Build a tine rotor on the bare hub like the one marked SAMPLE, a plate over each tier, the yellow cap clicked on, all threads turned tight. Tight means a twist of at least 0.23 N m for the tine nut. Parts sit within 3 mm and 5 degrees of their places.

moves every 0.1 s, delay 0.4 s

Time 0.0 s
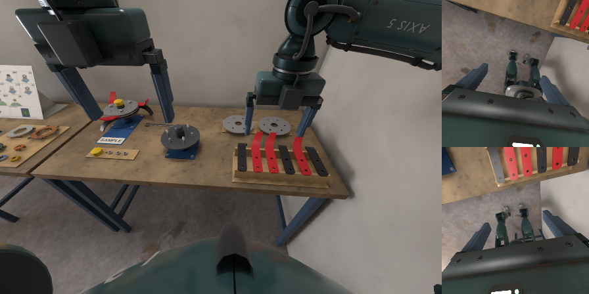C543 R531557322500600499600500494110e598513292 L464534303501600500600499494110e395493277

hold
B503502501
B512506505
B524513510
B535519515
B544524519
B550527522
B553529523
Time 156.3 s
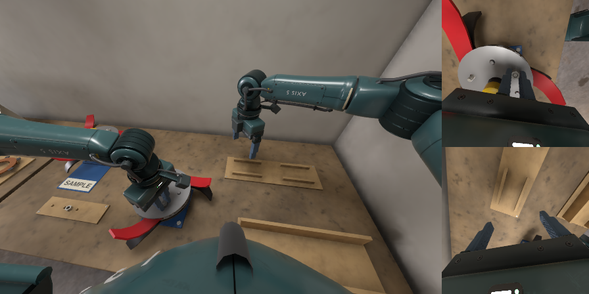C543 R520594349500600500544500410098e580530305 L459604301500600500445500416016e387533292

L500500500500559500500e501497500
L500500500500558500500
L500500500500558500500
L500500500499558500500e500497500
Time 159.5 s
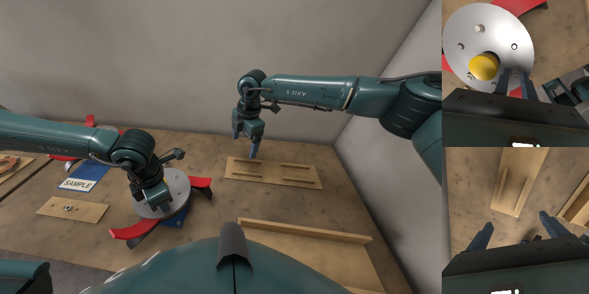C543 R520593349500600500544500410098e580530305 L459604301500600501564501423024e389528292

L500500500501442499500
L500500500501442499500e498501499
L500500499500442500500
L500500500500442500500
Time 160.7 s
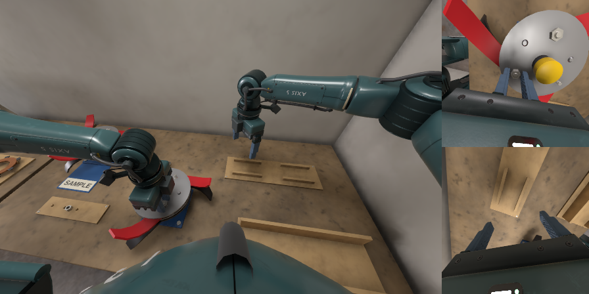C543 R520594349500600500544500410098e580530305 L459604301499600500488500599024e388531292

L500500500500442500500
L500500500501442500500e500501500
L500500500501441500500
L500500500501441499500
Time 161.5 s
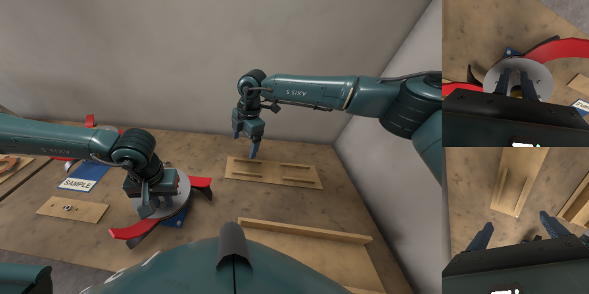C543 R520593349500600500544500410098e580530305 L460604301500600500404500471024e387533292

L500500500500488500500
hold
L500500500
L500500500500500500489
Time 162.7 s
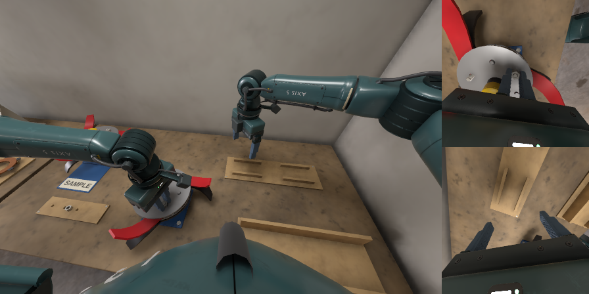C543 R520594349500600500544500410098e580530305 L459605301500600500458500409016e387534292

L500500500500559501500
L500500501499558501500
L501500501499558500500e501497501
L501500501500558500500
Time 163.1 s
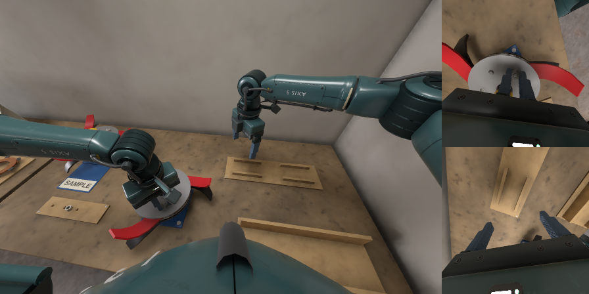C543 R520594349500600500544500410098e580530305 L459605301500600500411501455016e387533292

L501500501500558500500
L501500500500558500500e500497500
L501500500500558500500
L501500500499559500500
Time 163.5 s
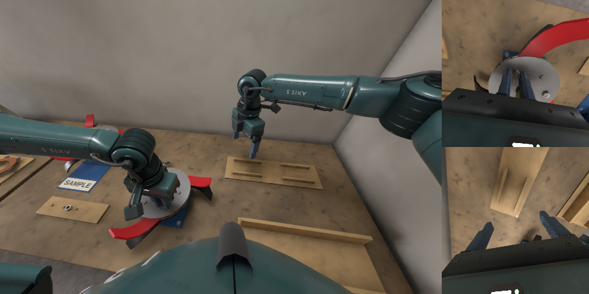C543 R520593349500600500544500410098e580530306 L459605301500600500408500540016e388532292

L501500500499558500500e502497501
L502500500499559500500
L502500500499559500500
L501500499499558500500e502498501
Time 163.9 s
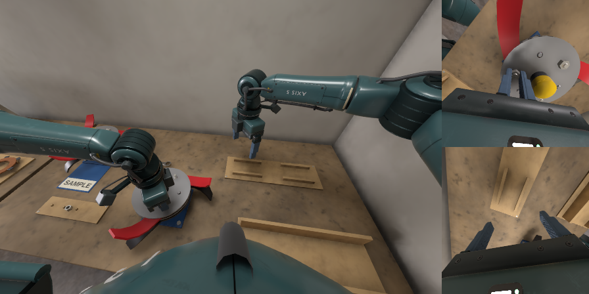C543 R520593349500600500544500410098e580530305 L459604301499600500471500596016e388531292

L501500499499558500500
L501500499499558500500
L501500499499559500500e501498500
L501500499499558501500
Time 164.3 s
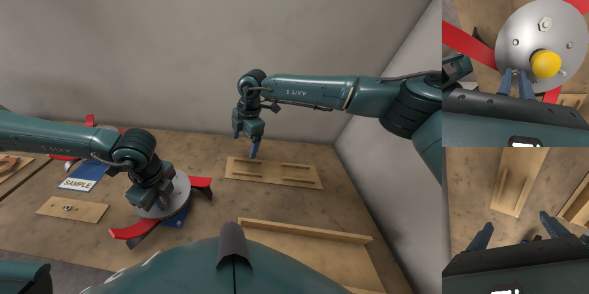C543 R520593349500600500544500410098e580530305 L459604301499600500555500583016e389530292

L501500499499558501500
L500500499499559501500e502497501
L500500499499559500500
L500500499499554501500
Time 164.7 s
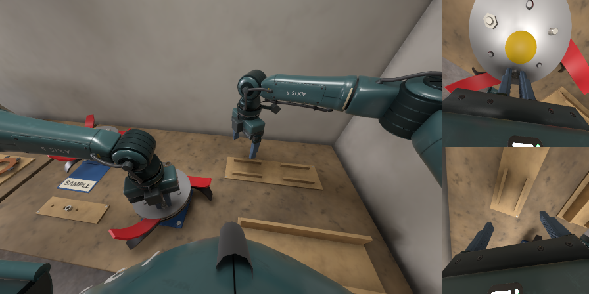C543 R520593349500600500544500410098e580530305 L459605301500600501599500512016e389529292

L500500499499533501500
L500500499500512500500
L500500499500502500500
hold
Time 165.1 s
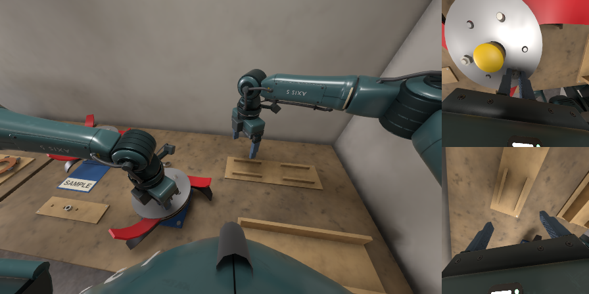C543 R520593349500600500544500410098e580530305 L459605301500600501573501432016e389529292

L500500499500500500510
L500500499500500500508
hold
hold
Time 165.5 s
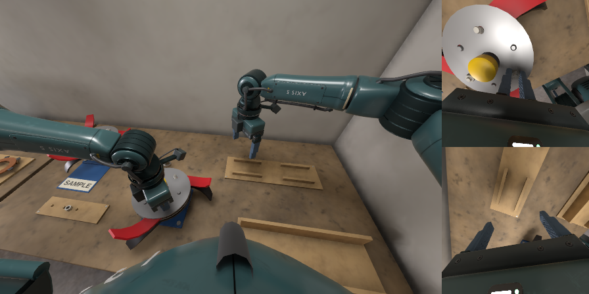C543 R520593349500600500544500410098e580530305 L460605301500600501558501418016e389529292

L500500501500495500500
L500500501500475500500e502498501
L500500500500454500500
L500500500500445500500
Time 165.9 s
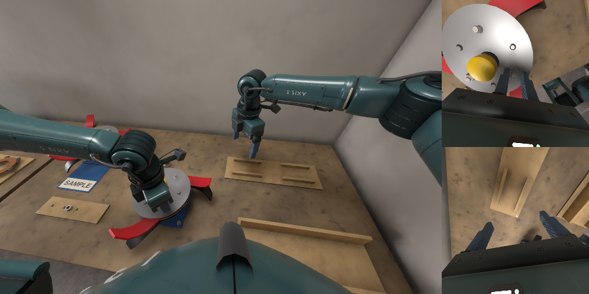C543 R520593349500600500544500410098e580530305 L460605301500600501558501418024e389529292

L500500500500443499500e498501499
L500500500501442499500
L500500500501441500500
L500500500500441500500e499501500
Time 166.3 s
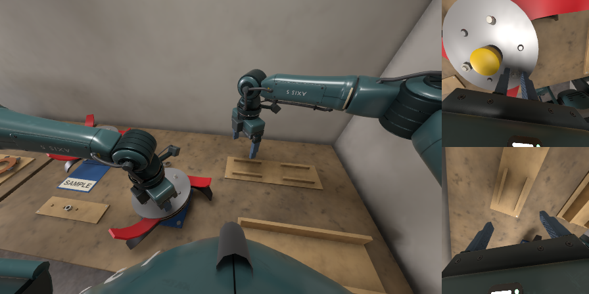C543 R520593349500600500544500410098e580530305 L460605301499600500588501453024e389529293

L500500500500442500500
L500500500501441500500
L500500500501442500500e500501500
L500500500501442499500
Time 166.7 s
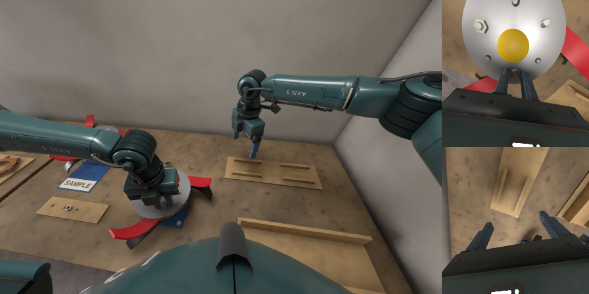C543 R520594349500600500544500410098e580530305 L460605301499600500593501537024e389530293

L500500500501441499500
L500500499500442499500e500501499
L500500500500442500500
L500500500500442500500
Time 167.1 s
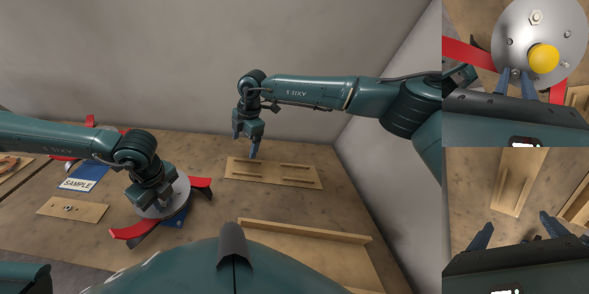C543 R520593349500600500544500410098e580530305 L460605301499600500531500595024e388531292

L500500500501441500500
L500500500501442500500e500500500
L501500500501443500500
L501500500500442499500
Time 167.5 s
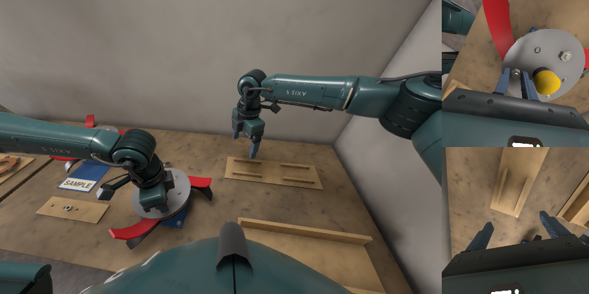C543 R520593349500600500544500410098e580530305 L459605301500600499447500585024e388532292

L500500500500441499500e500503499
L499500500500441500500
L500500500501442500500e499500500
L500500500501442500500
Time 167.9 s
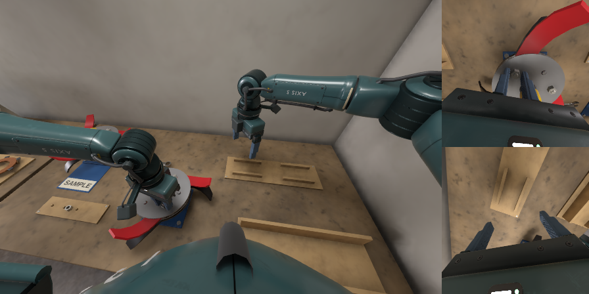C543 R520593349500600500544500410098e580530305 L460605301500600500401500515024e387533292

L500500500500446500500
L500500500500466500500
L500500500500488500500
hold
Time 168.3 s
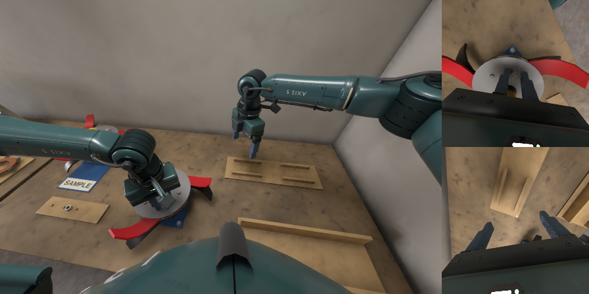C543 R520593349500600500544500410098e580530305 L460605301500600501425501433024e387533292

hold
L500500500500500500489
hold
hold
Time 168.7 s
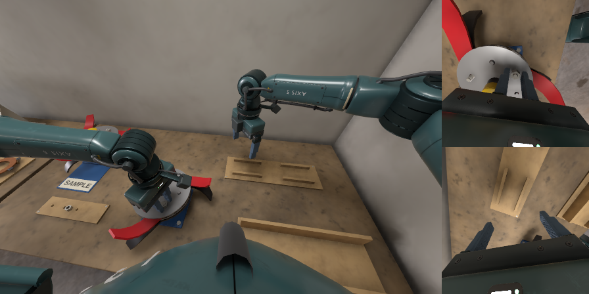C543 R520593349500600500544500410098e580530305 L460605301500600500459500409024e387534292

hold
L500500500500504500500
L500500500500525500496e500495500
L500500500500546500500
L500500500500556500500
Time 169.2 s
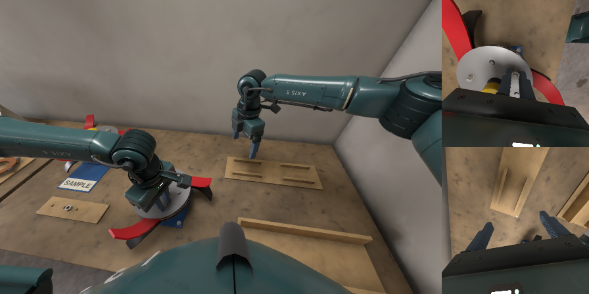C543 R520593349500600500544500410098e580530305 L460605301500600500459500409016e387534292

L500500500499557500500
L500500501499558501500e503496502
L501500501500558501500
L501500501500559500500
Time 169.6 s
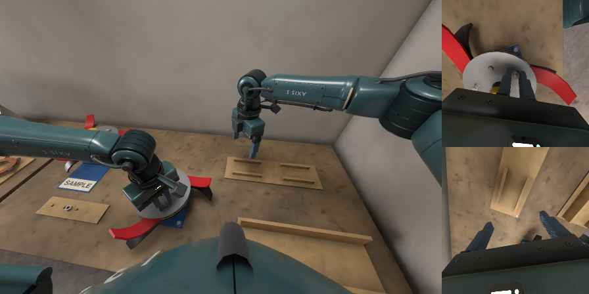C543 R520593349500600500544500410098e580530306 L459605301500600501422500437016e387533292

L501500501500558500500e502497501
L501500501500558500500
L502500501499559500500
L502500500499558500500e500497501
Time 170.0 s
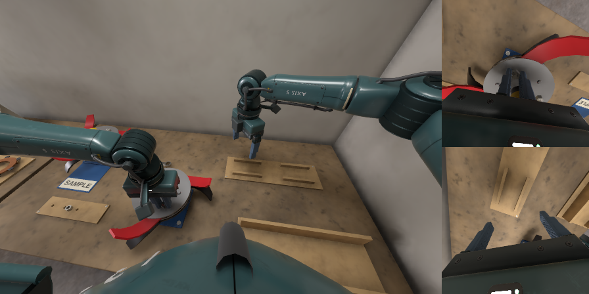C543 R520593349500600500544500410098e580530306 L459605301499600500402500519016e388533292

L502500500499559499500
L502500500499559499500
L502500500499558500500e500497501
L502500500499558500500
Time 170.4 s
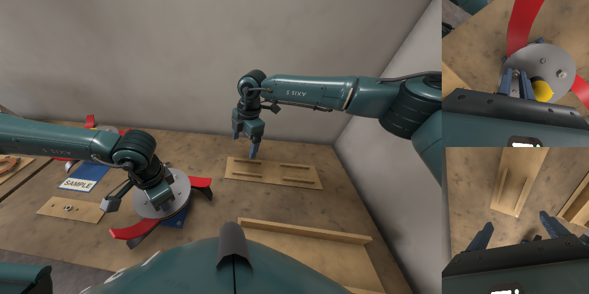C543 R520594349500600500544500410098e580530306 L459605301499600499451500587016e388531292

L502500499499558500500
L502500499499558500500e501497501
L502500499499558500500
L501500499499558500500
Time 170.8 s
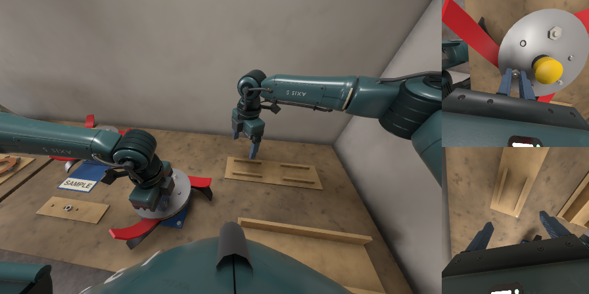C543 R520594349500600500544500410098e580530305 L459605301499600500536500593016e389531292

L501500499499559500500e501497500
L501500499499559500500
L501500499499558501500
L501500499499557501500e501497501
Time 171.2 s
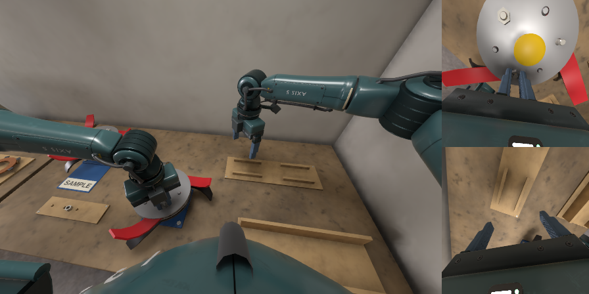C543 R520594349500600500544500410098e580530305 L459605301499600501594501533016e389530292

L500500499499554501500
L500500499499534501500
L500500499499512500500
L500500499500502500500
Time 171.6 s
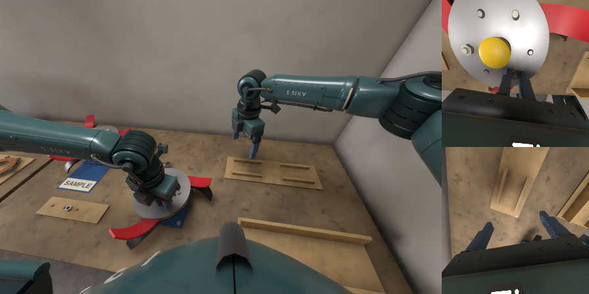C543 R520594349500600500544500410098e580530305 L460605301500600501586501449016e389529292

hold
hold
L500500499500500500510
L500500499500500500508
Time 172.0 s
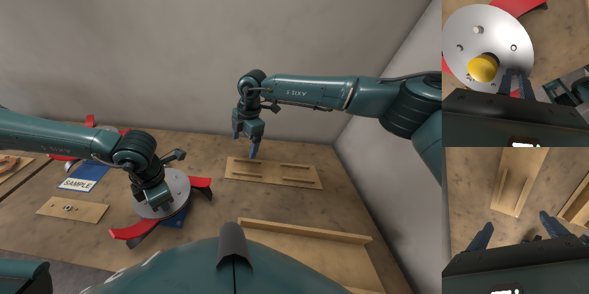C543 R520593349500600500544500410098e580530305 L460605301500600501558501419016e389529292

hold
hold
L500500501500496500500
L500500501500475500500
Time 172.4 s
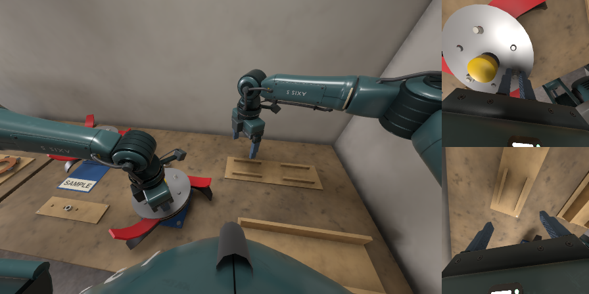C543 R520593349500600500544500410098e580530305 L460605301500600501558501418026e389529292

L500500500500454500500e501499501
L500500500500444500500
L500500500501442500500
L500500500501442499500e499502499
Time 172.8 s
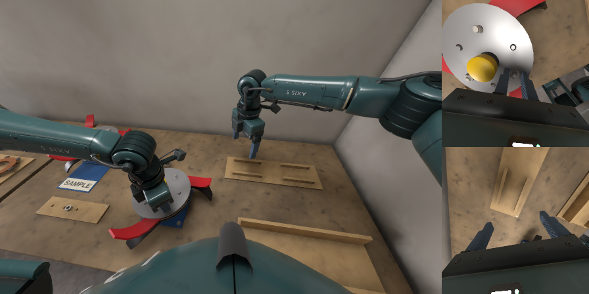C543 R520593349500600500544500410098e580530305 L460605301500600501564501423024e389529293

L500500500501442499500
L500500500500441499500
L500500500500442499500e499501499
L500500500500442500500
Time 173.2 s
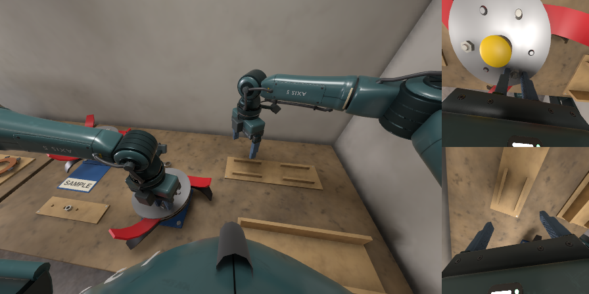C543 R520594349500600500544500410098e580530305 L460605301499600501600501494024e389529293

L500500499500442500500
L500500499501442500500e500502500
L500500500501442500500
L501500500501442499500
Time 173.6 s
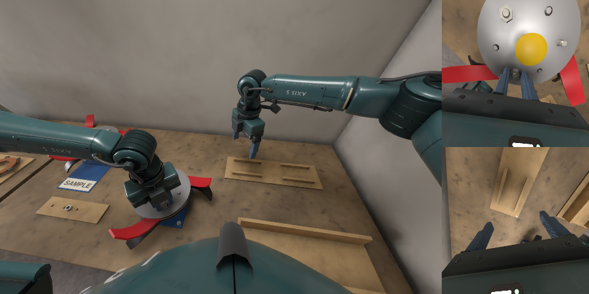C543 R520593349500600500544500410098e580530305 L460605301500600500568500573024e389530292

L500500500500442499500e500501499
L500500500500442500500
L500500501501441500500
L500500500501442500500e498503499
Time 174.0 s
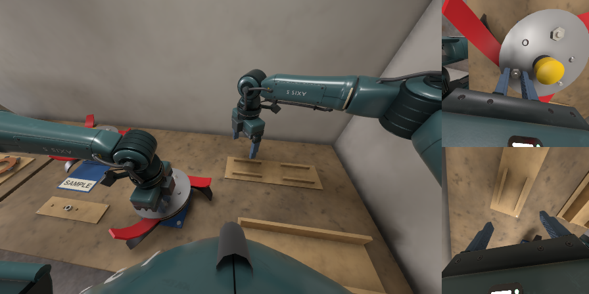C543 R520593349500600500544500410098e580530305 L460605301499600500488500599024e388532292

L500500500500442499500
L500500500500442499500e500501499
L500500500500441500500
L500500500500442500500
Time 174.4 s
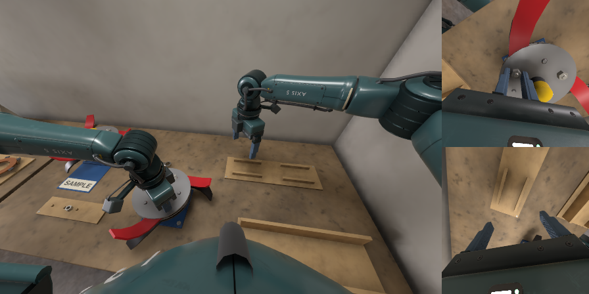C543 R520594349500600500544500410098e580531305 L460605301500600500416500554024e388533292

L500500500501442500500e499501500
L500500500501442500500
L501500500500446500500
L500500500500466500500
